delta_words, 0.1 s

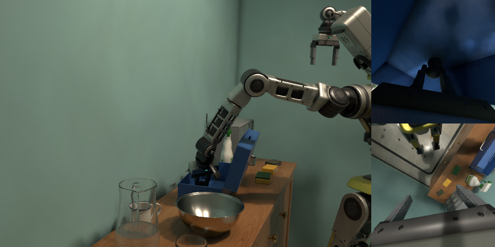R 616 -28 1664, 0 100 0, -93 0 -36, 110. L 78 474 1427, -2 86 51, -95 14 -28, 32. Camera 526, 0 16 99, 100 -3 0

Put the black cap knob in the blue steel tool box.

R right 0 L down 11 tipaway 0 close 5
